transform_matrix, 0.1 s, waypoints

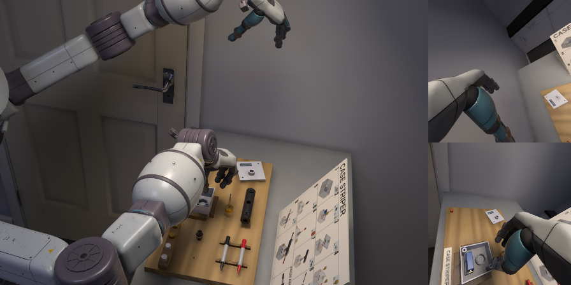R 794 -39 133, -9 6 -99, 88 48 -5, 36, tips 21 30 153, 34 86 155, 9 86 155. L 940 195 477, -16 34 -93, -99 -4 15, 119, tips 21 14 152, 30 -130 154, 6 -130 154. Base. Camera 548 -1090 1157, 17 76 -63, 98 -17 6
right matrix: -0.474 0.876 -0.090 0.794 0.876 0.479 0.056 -0.039 0.092 -0.052 -0.994 0.133; gripper: 0.036; thumb: 0.021 0.030 0.153; index: 0.034 0.086 0.155; middle: 0.009 0.086 0.155
left matrix: -0.017 -0.987 -0.158 0.940 -0.941 -0.038 0.337 0.195 -0.338 0.155 -0.928 0.477; gripper: 0.119; thumb: 0.021 0.014 0.152; index: 0.030 -0.130 0.154; middle: 0.006 -0.130 0.154
base: 0.000 0.000 0.000

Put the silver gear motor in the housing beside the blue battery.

right matrix: -0.604 0.794 -0.065 0.812 0.793 0.607 0.055 -0.049 0.083 -0.018 -0.996 0.130; thumb: 0.022 0.030 0.153
left matrix: -0.019 -0.987 -0.157 0.939 -0.945 -0.034 0.326 0.195 -0.327 0.154 -0.932 0.477; thumb: 0.021 0.013 0.152
